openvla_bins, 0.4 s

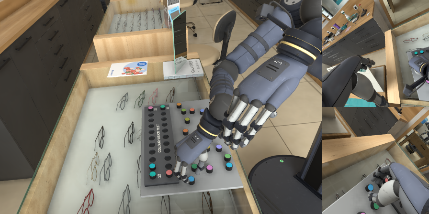R 89 196 706, 7 80 60, -89 32 -32, 27, tips 15 26 124, 24 68 125, 6 68 126, -10 40 66, -22 39 60. L 169 31 462, 9 79 61, 88 -34 32, 96, tips 15 12 123, 21 -106 124, 4 -106 125, -13 -107 122, -28 -104 102. Base. Camera 1435, -9 -79 -61

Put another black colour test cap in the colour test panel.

129 131 129 128 128 128 71 128 128 128 128 128 128 128 128 128 128 128 128 128 128 128 128 128 128 128 128 128 255 128 128 128 128 128 128 128 128 128 128 128 128 128 128 128 128 128 128
